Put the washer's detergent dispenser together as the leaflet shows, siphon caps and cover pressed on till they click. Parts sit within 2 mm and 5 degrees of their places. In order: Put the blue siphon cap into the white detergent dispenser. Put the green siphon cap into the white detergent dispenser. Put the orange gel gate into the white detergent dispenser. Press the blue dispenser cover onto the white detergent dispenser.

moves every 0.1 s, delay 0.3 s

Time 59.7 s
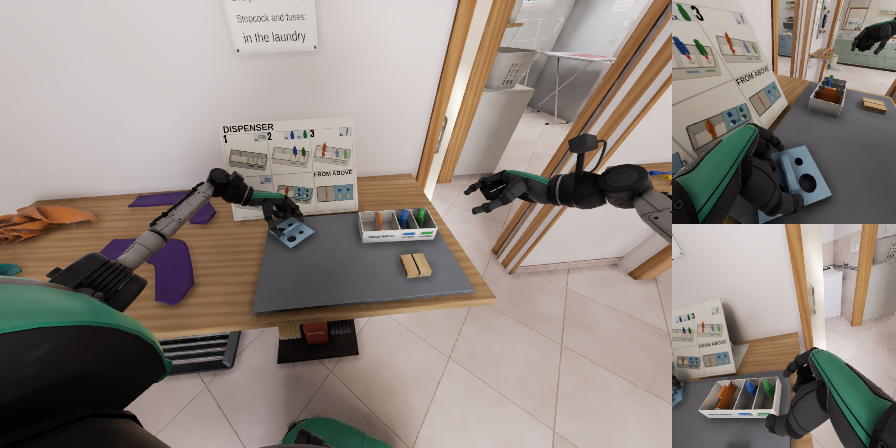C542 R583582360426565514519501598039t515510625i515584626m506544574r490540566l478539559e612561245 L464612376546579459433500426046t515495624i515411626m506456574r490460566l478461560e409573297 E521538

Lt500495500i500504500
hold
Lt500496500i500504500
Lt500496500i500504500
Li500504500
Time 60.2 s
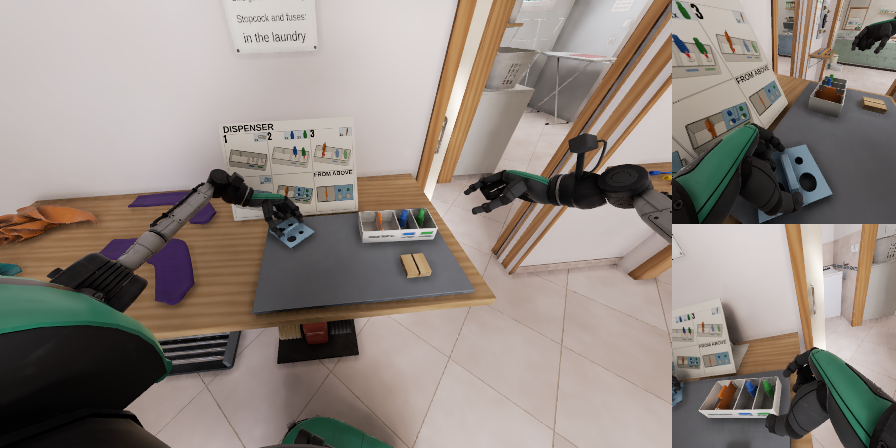C542 R583582360426565514519501598039t515510625i515584626m506544574r490540566l478539559e612561245 L464613376546579459433500426041t515492624i515414626m506456574r490460566l478461560e409573297 E521538

Lt500497500i500504500
Lt500501500i500505500
Lt500497500i500504500
Lt501490499i501509499m500500498r500499498l501499498
Lt501482498i501514498m500500497r500500497
Lt501482498i501516498m500500497r500500497l501499497
Lt501481497i501518497m500500497r500500497
Lt501481497i502518497m500500497r500500497l500500498
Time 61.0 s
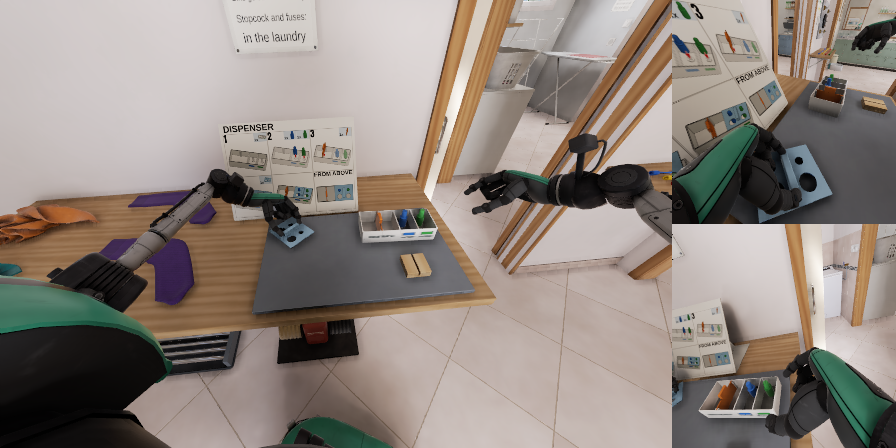C542 R583582360426565514519501598039t515510625i515584626m506544574r490540566l478539559e612561245 L464613376546579459433500426034t515488624i515421626m506456574r490460565l478461559e409573297 E521538

Lm500500497r500500497l500500498
Lm500500497r500500497l500500498
hold
L500499500m500500497r500499497l500499498
L500493500500499500500
L501486500500498500500m500500497l500499498
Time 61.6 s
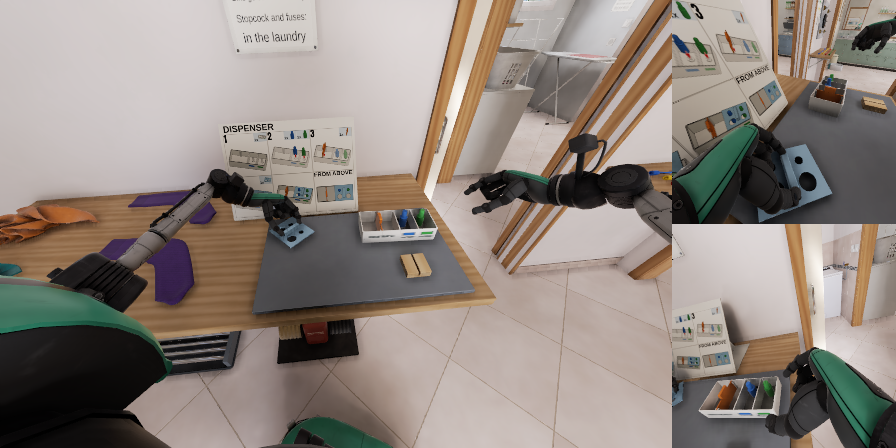C542 R583582360426565514519501598039t515510625i515584626m506544574r490540566l478539559e612561245 L464613376546579459433500426033t515486624i515421626m506456567r490460559l479460554e409573297 E521538

L503478499500497500500
L509474499500495500500m500499498r500499499l500499499
L524475498500492500500
L540480498500489500500e495497498
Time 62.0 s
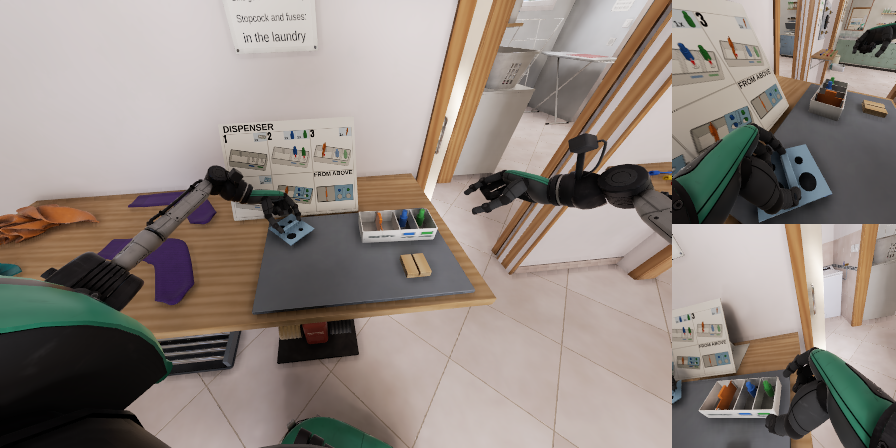C542 R583582360426565514519501598039t515510625i515584626m506544574r490540566l478539559e612561245 L464610376546579460434500425033t515486624i515421626m506456564r490459557l478459552e408572297 E521538

L549487497499489500500r499499499
L551490497500488499500
L551492498500488499500
L551492498500488500500
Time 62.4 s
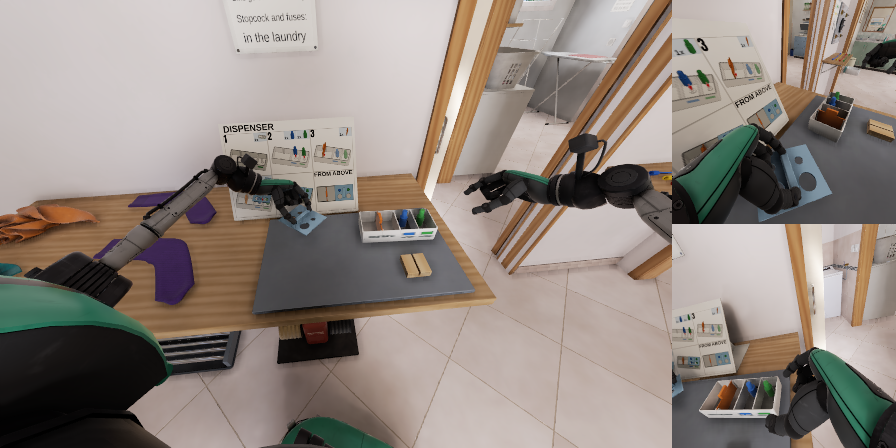C542 R583582360426565514519501598039t515510625i515584626m506544574r490540566l478539559e612561245 L476600376551579466444500417033t515486624i515421626m506455562r490458556l478458551e406571296 E521538

L551492497500488500500
L551491497501488500500
L551492497500488500500
L551492498500488500500
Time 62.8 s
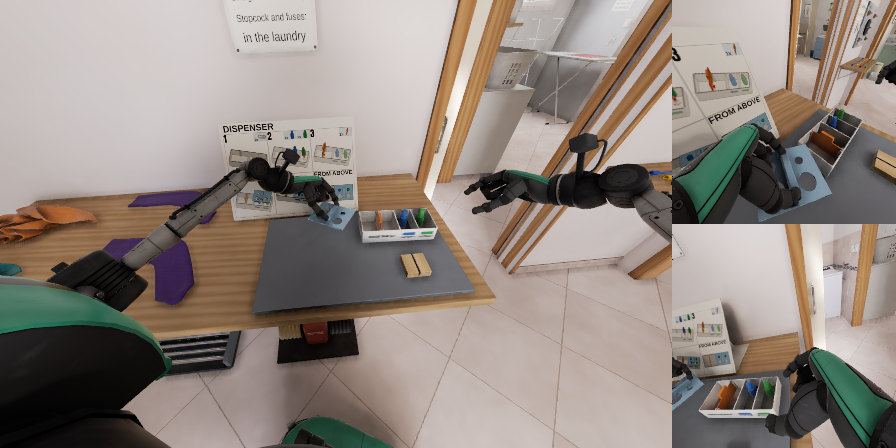C542 R583582360426566514519501598039t515510625i515584626m506544574r490540566l478539559e612561245 L498597375556579474459500409033t515486624i515421626m506455562r489457556l478458551e410572298 E521538

L551492498500487500500
L550492498500487500500
L551492497501488499500
L550492497501488500500
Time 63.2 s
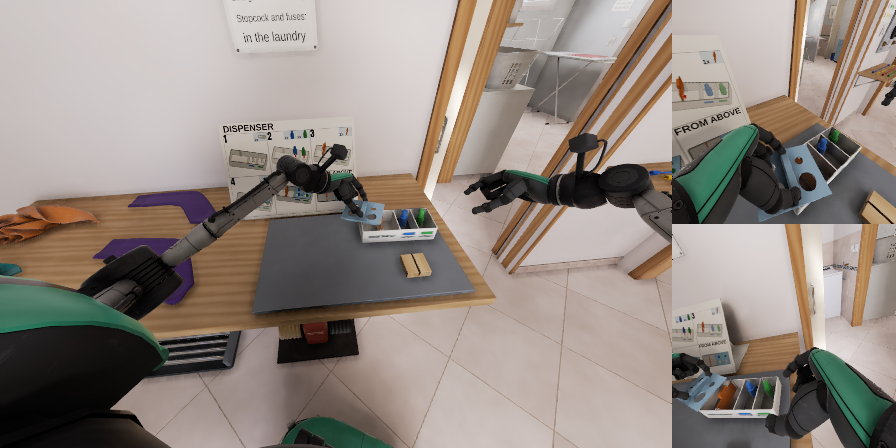C542 R583582360426566514519501598039t515510625i515584626m506544574r490540566l478539559e612561245 L517594375559579483473500404033t515486624i515421626m506455562r489457556l478458551e420576303 E521538

L549494497500488500500
L545497498500488500500
L534505498500490500500
L522512498500493500500
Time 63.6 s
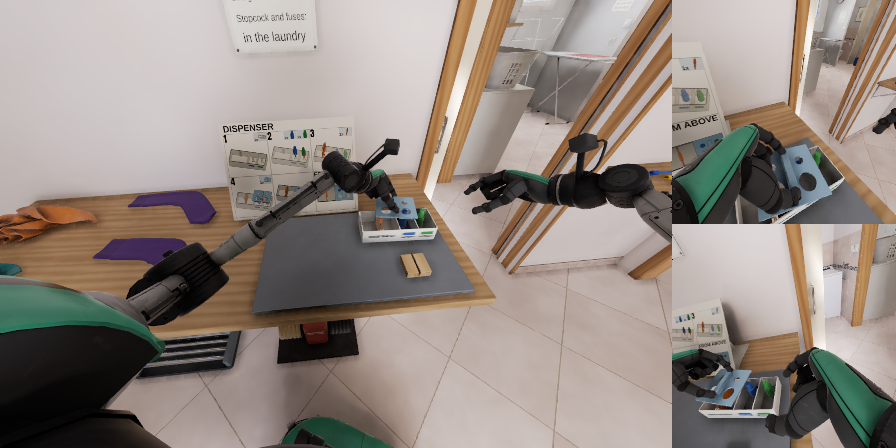C542 R583582360426566514519501598039t515510625i515584626m506544574r490540566l478539559e612561245 L541590374561579495492500400033t515486624i515421626m506455562r489457556l478458551e438579307 E521538

L510514499500495500500
L502511500
L499506500
L499503500500499500500
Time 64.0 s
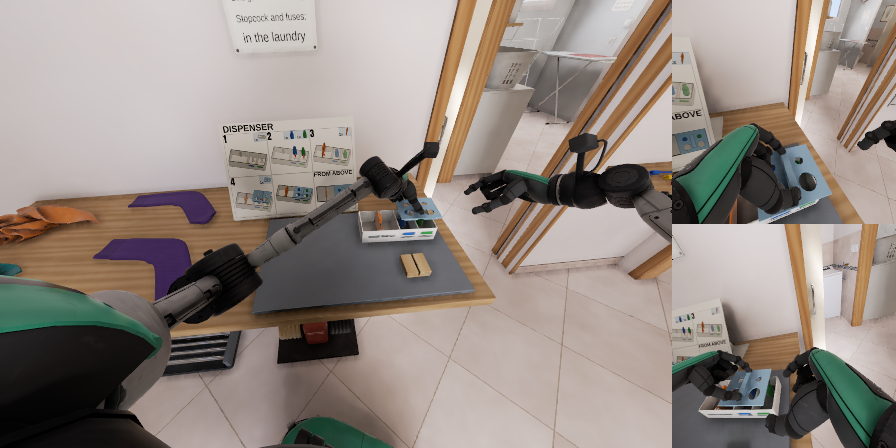C542 R583582360426565514519501598039t515510625i515584626m506544574r490540566l478539559e612561245 L554593374562579502504500400033t515486624i515421626m506455562r489457556l478458551e453580308 E521538

hold
hold
hold
L500500500
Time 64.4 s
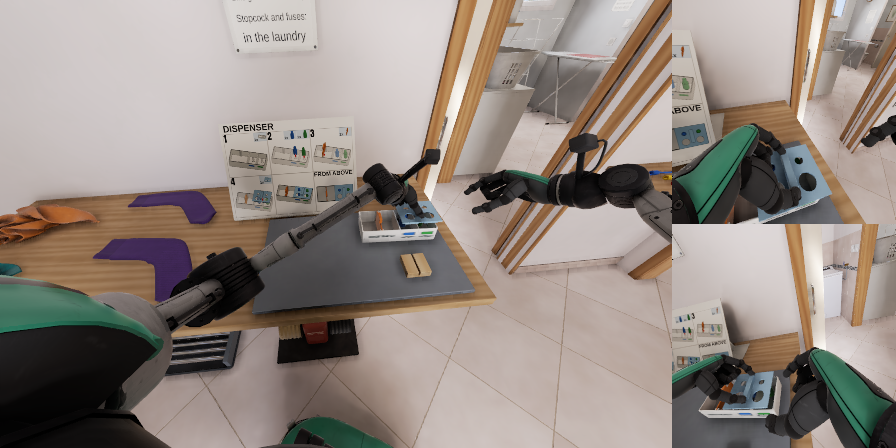C542 R583582360426565514519501598039t515510625i515584626m506544574r490540566l478539559e612561245 L554596374562579504506500400033t515486624i515421626m506455562r489457556l478458551e454581307 E521538

L500501502
L500503503501501500500
L500503504
L500504503
L501503503
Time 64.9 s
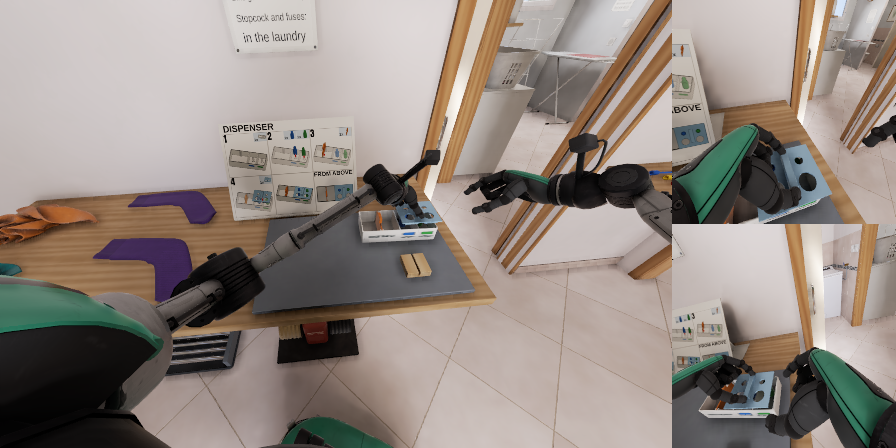C542 R583582360426565514519501598039t515510625i515584626m506544574r490540566l478539559e612561245 L554596374562579504506500400033t515486624i515421626m506455562r489457556l478458551e454582306 E521538

L500503503
L500502501
L500502500
L500502500
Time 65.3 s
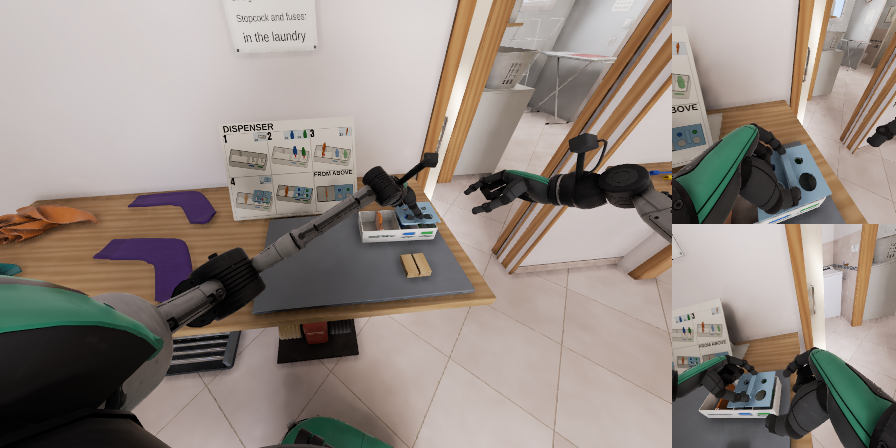C542 R583582360426565514519501598039t515510625i515584626m506544574r490540566l478539559e612561245 L554598376562579504505501400033t515486624i515421626m506455562r489457556l478458551e454582306 E521538

L500502500
L500503500e497499501
L500504500
L499504500
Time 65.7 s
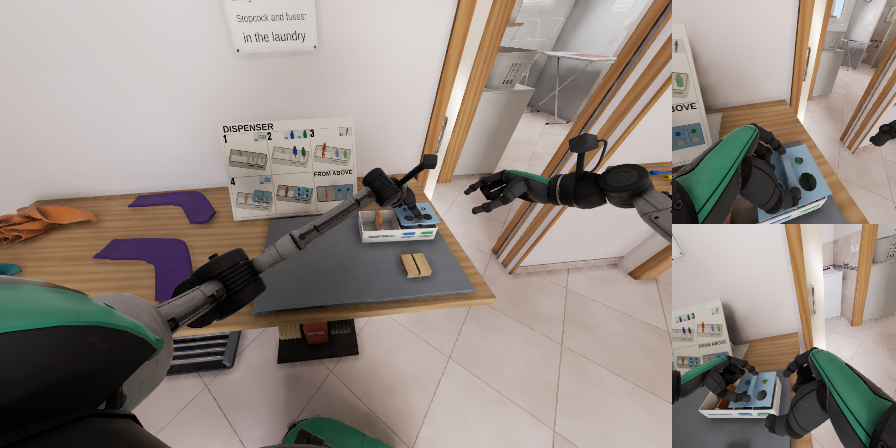C542 R583582360426565514519501598039t515510625i515584626m506544574r490540566l478539559e612561245 L554599376562579504505501400033t515486624i515421626m506455562r489457556l478458551e455582306 E521538

L500504499
L500504499
L500504500
L500504500
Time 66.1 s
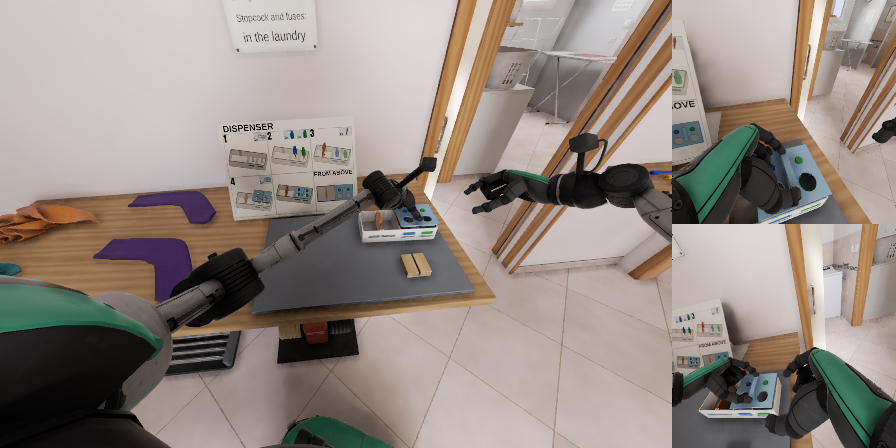C542 R583582360426565514519501598039t515510625i515584626m506544574r490540566l478539559e612561245 L554601376562579504505501400033t515486624i515421626m506455562r489457556l478458551e454582306 E521538

L500503500
hold
hold
hold
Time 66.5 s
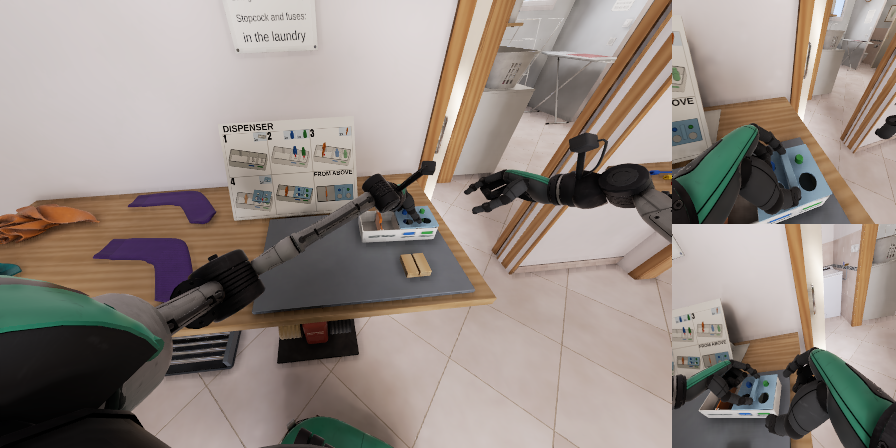C542 R583582360426565514519501598039t515510625i515584626m506544574r490540566l478539559e612561245 L554603376562579504505501400033t515486624i515421626m506455562r489457556l478458551e454582306 E521538

L500501500
L500503500
L500505499
L500507499
L500509500
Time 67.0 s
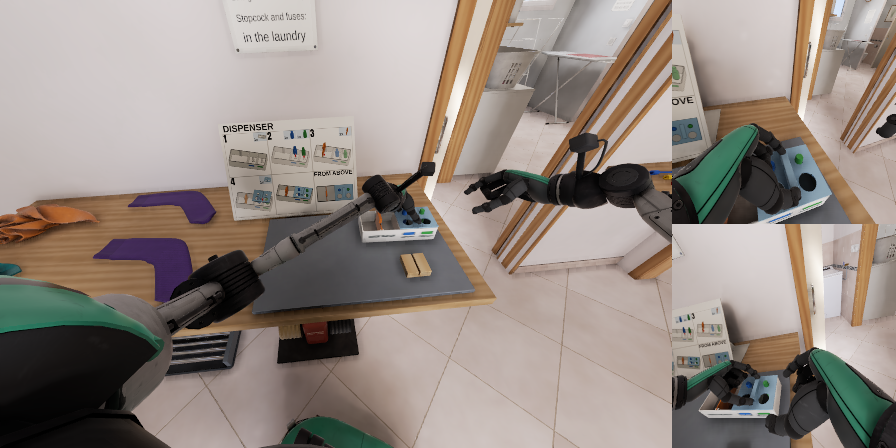C542 R583582360426565514519501598039t515510625i515584626m506544574r490540566l478539559e612561245 L554603376562579504505501400033t515486624i515421626m506455562r489457556l478458551e454582306 E521538

L500511500
L500512500
L500514500
L500515500499500501500
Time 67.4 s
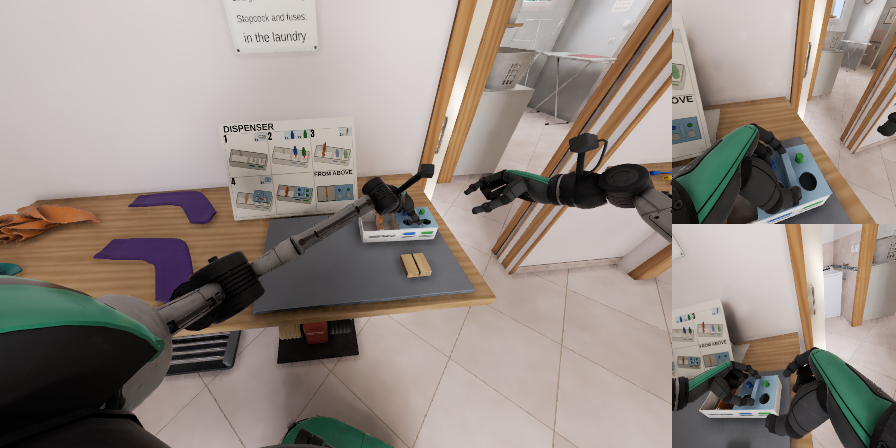C542 R583582360426566514519501598039t515510625i515584626m506544574r490540566l478539559e612561246 L554604376562578505505502400033t516486624i516421625m506455562r489457556l478458551e454583306 E521538

L501501501500500500500
L501500501499500501500
hold
hold
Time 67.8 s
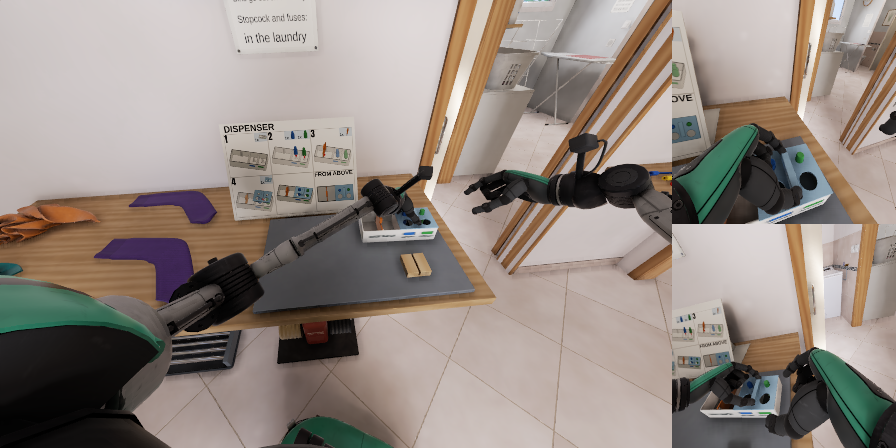C542 R583582360426566514519500598039t515510625i515584626m506544574r490540566l478539559e612562246 L554605377563578505505502400033t517486624i516421625m506455562r489457556l478458551e454583306 E521538

hold
hold
L501501499t501483498i501516498
L500500499t500492499i500507499
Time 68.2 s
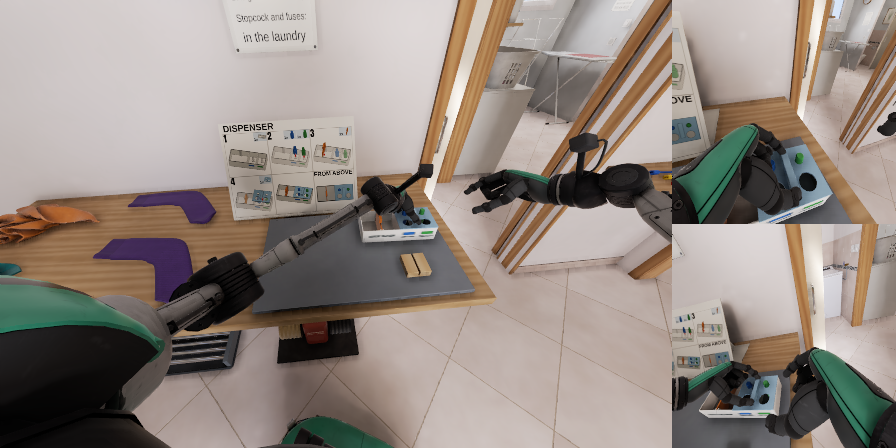C542 R583582360426565514519501598039t515510625i515584626m506544574r490540566l478539559e612561245 L554604376562578504505501400033t516487624i515421625m506455562r489457556l478458551e454583305 E521538

Lt500501500i501500500
L500499500i500499500
Lt500502500i500499500
Lt500502500i500498500
Lt500504500i500497500
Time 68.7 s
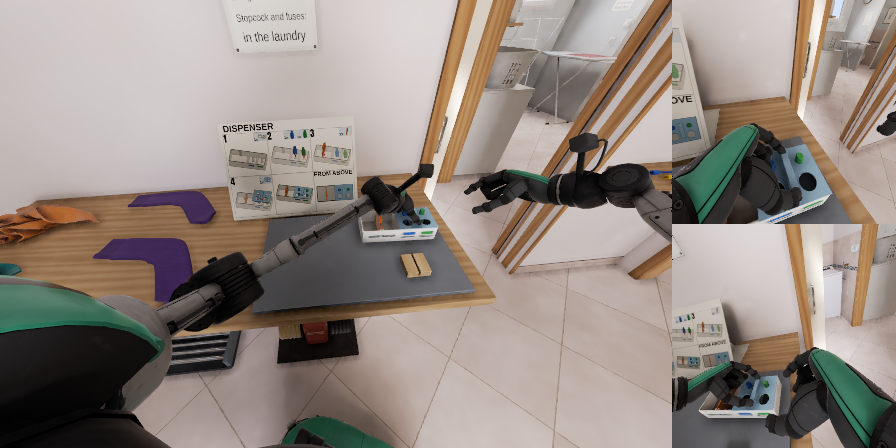C542 R583582360426565514519501598039t515510625i515584626m506544574r490540566l478539559e612561245 L554604376562578504505501400036t516488624i516419625m506455562r489457556l478458551e454583305 E521538

Lt500506500i500493500m500501505r500500503l501502503
Lm500501506r500501503l500501503
Lm500500507r501502507l500501504
L500498499m500500506r500501503
L499493499500500501500t500506500i500494500m500500505r500500502l501502504
